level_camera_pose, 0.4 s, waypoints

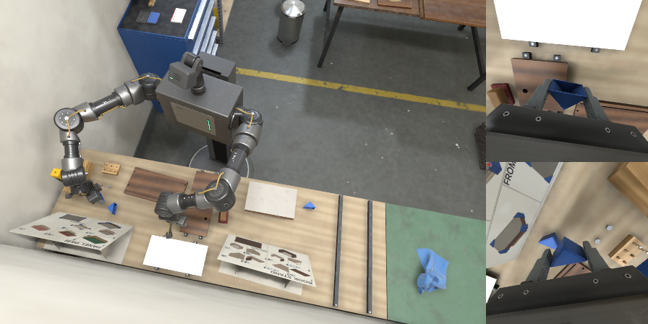R -714 1401 411, 0 100 0, -59 0 81, 60. L -303 1402 283, -1 100 0, -95 -1 32, 60. Base. Camera 1518, 1 92 40, 100 -1 0
R321850353500600500441500581060 L424851321499600500405499532060 B500500500

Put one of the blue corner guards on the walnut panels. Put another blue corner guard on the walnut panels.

R323849352500600500440500580053 L426849321500600500406500533053
